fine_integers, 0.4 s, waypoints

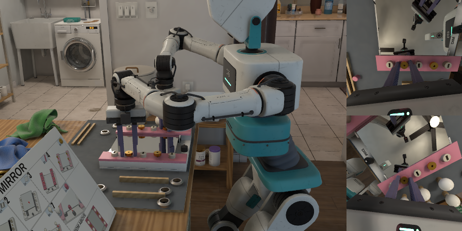R 362 -145 64, 0 0 -100, 66 -75 0, 32. L 503 70 63, 0 0 -100, -100 2 0, 32. Base. Camera 430 1302 651, -6 -94 -35, -100 7 -2
36169,-14544,6357,-29335,-11129,39,3174,50340,7035,6300,21951,-22456,29,3241,0,0,0

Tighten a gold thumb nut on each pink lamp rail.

36183,-14534,6406,-28644,-12806,31,1698,50347,7022,6323,23189,-21176,30,1852,-1,-3,-4
